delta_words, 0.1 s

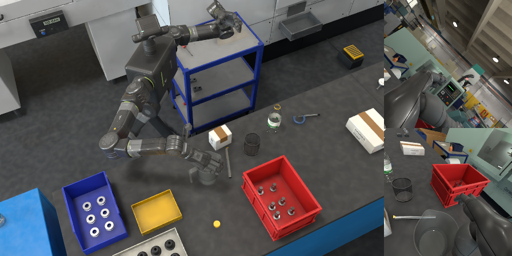R -4 1458 865, 15 94 32, 91 0 -41, 96, tips 15 -37 106, 21 130 107, 4 131 108, -12 131 105, -31 125 84. L 103 1117 1379, -29 -9 -95, -93 25 25, 96, tips 15 12 123, 21 -106 124, 4 -106 125, -13 -107 122, -28 -104 102. Camera 1641, -4 81 58, 100 5 0

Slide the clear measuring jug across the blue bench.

R right 5 down 29 away 10 tipaway 0t500500500i500500500m500500500r500500500l500500500 L right 0 tipaway 0
